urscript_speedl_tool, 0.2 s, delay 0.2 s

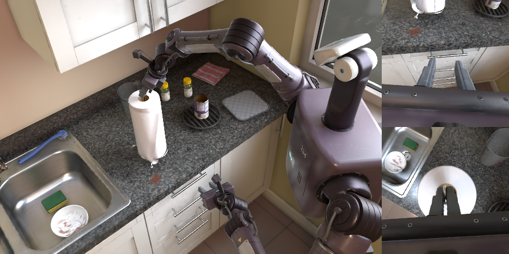R -216 886 1108, -49 86 14, 28 0 96, 5. L 9 1126 845, -41 50 76, 88 0 47, 34. Camera 1235, -3 69 72, 100 4 0

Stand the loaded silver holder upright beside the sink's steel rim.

speedl(in_tool([0.114, -0.038, 0.075, -0.26, -0.01, 0.46]), a=5) # right
rq_move(243) # right
speedl(in_tool([0.000, 0.000, 0.000, 0.00, 0.00, 0.00]), a=5) # left
rq_move(177) # left
